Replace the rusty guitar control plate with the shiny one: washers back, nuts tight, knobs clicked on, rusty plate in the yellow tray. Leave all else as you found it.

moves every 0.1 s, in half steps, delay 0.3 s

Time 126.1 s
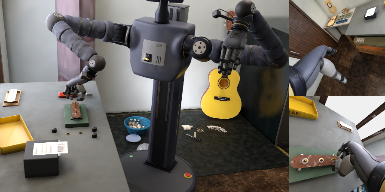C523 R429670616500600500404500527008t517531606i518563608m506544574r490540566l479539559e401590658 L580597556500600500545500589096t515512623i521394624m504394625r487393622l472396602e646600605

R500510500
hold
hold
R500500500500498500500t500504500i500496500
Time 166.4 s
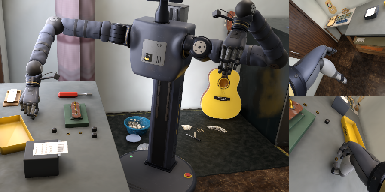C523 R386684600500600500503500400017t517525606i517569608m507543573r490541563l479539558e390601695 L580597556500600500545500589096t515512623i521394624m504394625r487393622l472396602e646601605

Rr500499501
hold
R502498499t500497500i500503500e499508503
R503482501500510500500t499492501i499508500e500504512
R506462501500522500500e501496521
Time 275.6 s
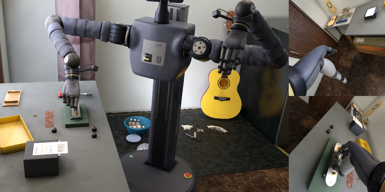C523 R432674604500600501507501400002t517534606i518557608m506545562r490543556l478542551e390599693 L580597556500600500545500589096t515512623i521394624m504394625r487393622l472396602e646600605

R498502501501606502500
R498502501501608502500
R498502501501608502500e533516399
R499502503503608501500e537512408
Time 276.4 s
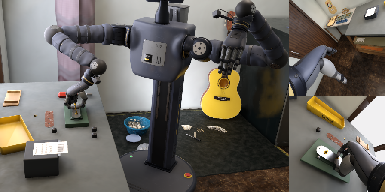C523 R432674604500600499400500496002t517534606i518557608m506545562r490543556l478542551e400604655 L580597556500600500545500589096t515512623i521394624m504394625r487393622l472396602e646600605

hold
hold
R498502501502500499500
hold
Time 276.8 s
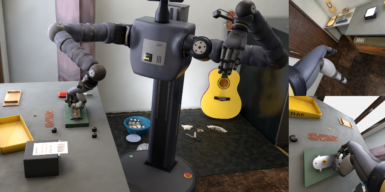C523 R432674604500600499410500543002t517534606i518557608m506545562r490543556l478542551e405598648 L580597555500600500545500589096t515512623i521394624m504394625r487393622l472396602e646601605

Rt501506498
R501500502500496500500t501503499i501496498
R501500502500490500500t500500499i500499500
R501500502500466500500t500498500i500502500
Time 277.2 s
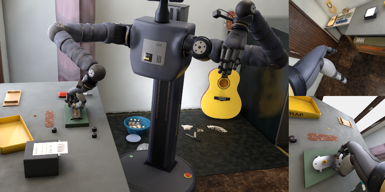C523 R432674604500600500410500543002t517534606i518557608m506545562r490543556l478542551e405599648 L580597556500600500545500589096t515512623i521394624m504394625r487393622l472396602e646601605

R498500501500426500500t499497500i499503500e482476532
R498500501500400500500t500497500i500504500
R500498500500392500500t500499500i500504500m500500501r500499501l500500501e468478565
R499498498500392500500m500499505r500498504l501498503
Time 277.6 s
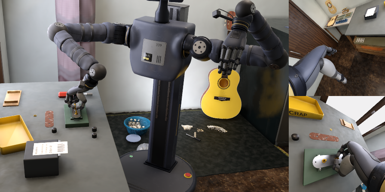C523 R432674604500600500405500532003t518534606i518557608m506545562r490543556l478542551e404598649 L580597555500600500545500589096t515512623i521394624m504394625r487393622l472396602e646601605

R499500498499392498500m500498507l500499503
R502500499499392498500m500498507r500499507l501498505e460516617
R499500498500392500500m500499507r500499505l500499504
R497500499500400500500t500500501r500500504l500500503
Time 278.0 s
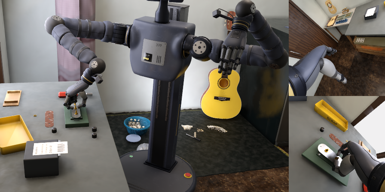C523 R431674604500600501416500445007t517532606i518562608m506545565r490541558l478541553e395593669 L580597556500600500545500589096t515512623i521394624m504394625r487393622l472396602e646601605

R499498498499412498500r500500502l500500502e494490565
R501500497499420498500r500500502
R501500497499434498500l501499502
R499498498499446498500e506468499
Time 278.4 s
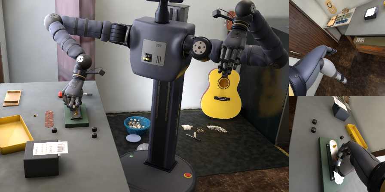C523 R432674604499600501472501404006t517532606i518563608m506543573r490540564l478540557e391595686 L580597556500600500545500589096t515512623i521394624m504394625r487393622l472396602e646600605

R497498499499452498500r500500501
R496500498498454501500i500499500e501498497
R499500498498452501500e493534504
R500502500500446500500e490552504
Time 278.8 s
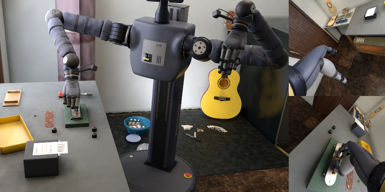C523 R432674604500600501524501403006t517532607i518563608m506543574r490540565l479539559e392590690 L580597556500600500545500589096t515512623i521394624m504394625r487393622l472396602e646600605

R501500502500442500500
R501500502500440500500
R503498501500428500500
R504500500500412500500
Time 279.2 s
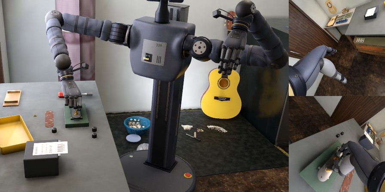C523 R432674603500600500562500422006t517532607i518562608m506543574r490540566l479539559e391596689 L580597556500600500545500589096t515512623i521394624m504394625r487393622l472396602e646601605

R502500499500400500500e512518422
R501500502500394500500
R503500501500392500500e527502407
R501502502500392500500
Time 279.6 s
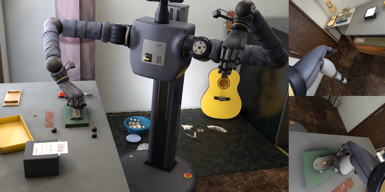C523 R432674604499600500595501470006t517532607i518562608m506543574r490540566l479539559e392602678 L580597556500600500545500589096t515512623i521394624m504394625r487393622l472396602e646601605

R499500503501390502500e537498413
R499500503501390502500
R498500501499392503500e539492431
R498502504499392503500
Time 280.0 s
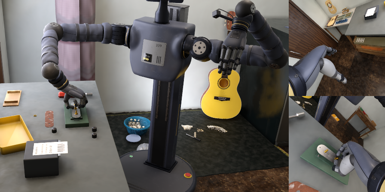C523 R433674604501600499591500540006t517532607i518562608m506543574r490540566l479539559e396603663 L580597555500600500545500589096t515512623i521394624m504394625r487393622l472396602e646600605

R498500504499392503500e530482458
R497500502499392503500
R497498499501412502500
R500500500501456502500
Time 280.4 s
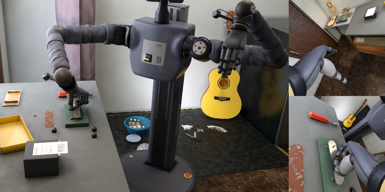C523 R433674604501600500522500598006t517532607i518562608m506543574r490540566l479539559e406601647 L580597555500600500545500589096t515512623i521394624m504394625r487393622l472396602e646600605

hold
R498500501
hold
R500500500500502500500t500505500i500495500
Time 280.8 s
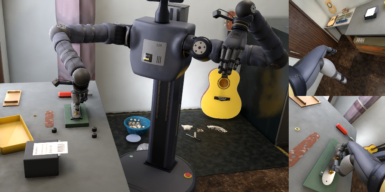C523 R432674604500600500471500596006t517532607i518562608m506543574r490540566l479539559e408599644 L580597556500600500545500589096t515512623i521394624m504394625r487393622l472396602e646601605

R500500500500506500500
R500500500500510500500i500494500
R498500501500512500500t500498499i501494499
R499502503500516500500t500499499i500498499
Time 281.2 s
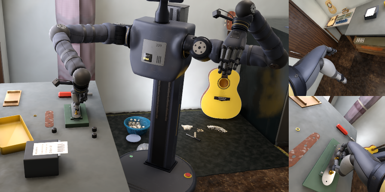C523 R432674604500600500472500596003t517534607i518560608m506543574r490540566l479539559e408599644 L580597556500600500545500589096t515512623i521394624m504394625r487393622l472396602e646601605

R500502500500522500500t501502497i501497497m500500499r500500499l500500499e500500500
R501500497500534500500t501504498m500500497r500500497l500500498
R502500499500550500500t501505498i501497498l500500497
R500500500499570498500i501495498m500500497r500500497e484510520
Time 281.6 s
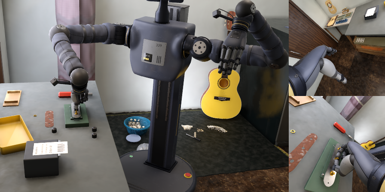C523 R432674605500600500483500599002t517533607i519556608m506543574r490540566l479539559e407600645 L580597556500600500545500589096t515512623i521394624m504394625r487393622l472396602e646601605

R500500500499592498500t501505498i501494498m500500497r500500497l501501497
R499500498500604500500i501494497m500500497e469510548
R499502498500608500500t501507497i501493497m500500497r500500497l501501498
R499502498500608500500m500500497r500500497l500500498e464500570
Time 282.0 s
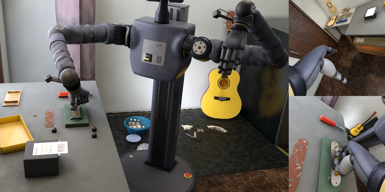C523 R433674604500600500538500593001t518534606i519557608m506543570r490540562l479539556e404602649 L580597555500600500545500589096t515512623i521394624m504394625r487393622l472396602e646601605

R497502499500608500500
R497502499500608500500m500500497r499501497l500500498
R498502501498608501500e470494595
R497502502498606501500
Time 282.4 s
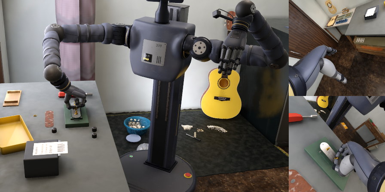C523 R433674604500600501594500535001t518534606i519557608m506543566r491540559l479540553e396603664 L580597556500600500545500589096t515512623i521394624m504394625r487393622l472396602e646600605

R497502502499604498500m500501499r500501499l500501499e485482585
R497502502499596498500
R497502502498578501500
R499502503498562501500t501506497i501493496m500501499r500501499l500501499
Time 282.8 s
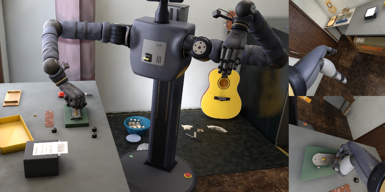C523 R432674603499600501593501464001t518534606i519557608m506543564r490541557l479540552e392602679 L580597556500600500545500589096t515512623i521394624m504394625r487393622l472396602e646601605

R499502503500556500500
R499502503500554500500
R500502504500552500500e500504514
R502502503501552502500e495530518
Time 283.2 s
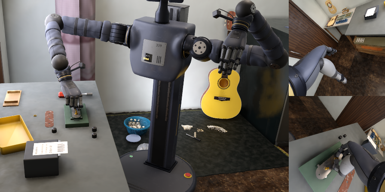C523 R432674603500600501554500416002t518534606i519557609m506545563r490542556l478542551e391596691 L580597556500600500545500589096t515512623i521394624m504394625r487393622l472396602e646600605

R500502504501554502500
R500502504498560501500
R500502504499570503500
R502502503501576502500
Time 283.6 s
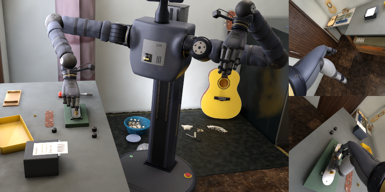C523 R431674603501600501516501401002t518534606i519557608m506545563r490542556l478542551e390599693 L580597555500600500545500589096t515512623i521394624m504394625r487393622l472396602e646601605

R501502502500588500500e505508436
R501502502500600500500
R502502503501606502500e522508392
R502500503501608502500
